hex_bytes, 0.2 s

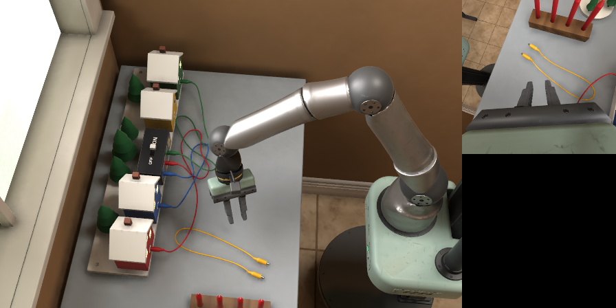R 15 1346 620, 14 87 -47, -96 0 -29, 25. Camera 1441, 0 86 51, 100 0 0

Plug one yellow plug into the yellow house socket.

9987739139B97F84D7C69
